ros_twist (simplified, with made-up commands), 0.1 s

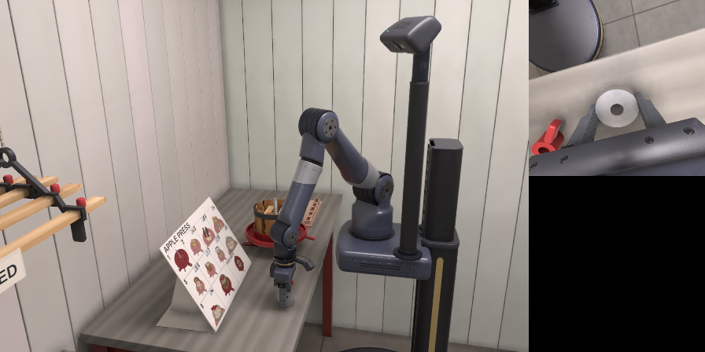R 305 319 17, 0 0 -100, -1 100 0, 57. Base. Camera 20 1513 817, 26 -92 -31, -96 -26 -3

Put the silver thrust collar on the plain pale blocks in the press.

twist: {linear: {x: 0.001, y: -0.004, z: 0.028}, angular: {x: 0.00, y: 0.00, z: 0.00}}
gripper: {position: 0.042}
cmd_vel: {linear: {x: 0.000, y: 0.000}, angular: {z: 0.00}}
